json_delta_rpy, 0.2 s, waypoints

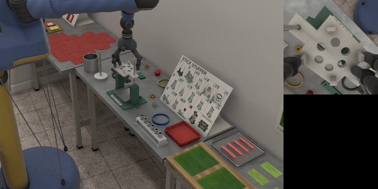R 584 -208 223, 1 2 -100, -72 70 1, 101, tips 0 -64 177, 15 68 178, -15 51 178. Base. Camera -200 -2009 1330, 36 75 -56, 90 -43 1

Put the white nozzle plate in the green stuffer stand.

{"arm": {"position": {"x": -0.1, "y": 0.8, "z": -29.9}, "rotation": {"roll": 0.2, "pitch": -0.2, "yaw": 0.0}, "grip": 0.58, "thumb": {"thumb_x": 0.0, "thumb_y": 5.5, "thumb_z": 0.0}, "index": {"index_x": 0.0, "index_y": -11.5, "index_z": 0.5}, "middle": {"middle_x": 0.0, "middle_y": 5.6, "middle_z": 0.0}}}
